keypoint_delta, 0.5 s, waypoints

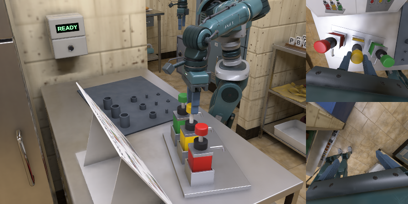R 186 388 1912, 0 100 0, 29 0 96, 110. L 110 391 742, -2 100 -2, -16 1 99, 35. Base. Camera 1475, -1 45 89, 100 2 0

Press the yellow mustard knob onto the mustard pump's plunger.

R499499498500500500500499500 L498524499505499493502501513
